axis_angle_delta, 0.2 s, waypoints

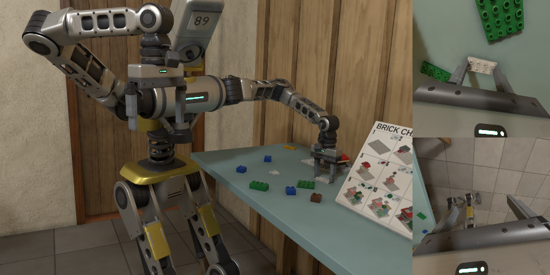R 369 -321 344, 0 0 -100, 0 -100 0, 110. L 307 489 18, 0 0 -100, -100 7 0, 57. Base. Camera 1036 -780 497, -72 65 -23, 67 74 1

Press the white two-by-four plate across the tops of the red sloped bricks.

right position: -0.1 0.0 0.0
left position: -1.7 5.6 6.0; rotation: 0.00 0.00 1.00 23.1; gripper: 4.7
base: 0.0 0.0 0.0
